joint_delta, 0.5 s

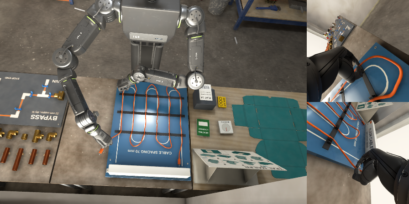R joints 65 38 -86 67 97 -37 -54, 625 -185 63, 21 -9 -97, 38 92 0, 0, tips 15 30 91, 16 44 92, 5 38 53, -8 36 47, -18 35 43. L joints 48 15 -95 113 34 -56 8, 284 -127 48, 14 0 -99, 4 100 0, 0, tips 13 -31 91, 16 -44 92, 5 -38 53, -8 -36 47, -18 -35 43. Torso joints 782. Base. Camera 914 -16 1137, -46 6 -89, -3 100 9

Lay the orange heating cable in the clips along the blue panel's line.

R468374594335603392102501t501509494i501490493m500500500r500500500l501499501 L482499501514470481529501t503490495i502509495m500500500r500500500l500500500 B500500500
